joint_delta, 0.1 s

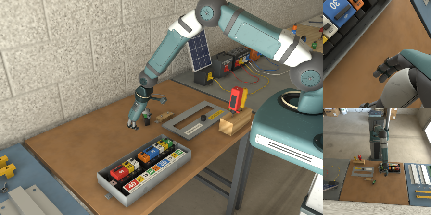R joints -11 60 86 16 -70, 639 87 910, 15 -55 -82, 29 82 -49, 56, tips 15 11 124, 21 83 125, 4 83 125. Torso joints 799. Base. Camera -67 855 1588, 53 -68 -50, -78 -62 2

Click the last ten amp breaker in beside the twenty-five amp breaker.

R541542402620232501t500500500i500500500m500500500 B500500500
